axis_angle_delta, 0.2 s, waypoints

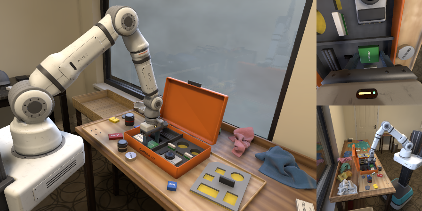R 465 -248 42, 0 0 -100, -92 40 0, 64. Camera -399 -601 645, 86 33 -39, 37 -93 5

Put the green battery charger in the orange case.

position: 0.0 0.0 0.0; gripper: 7.2
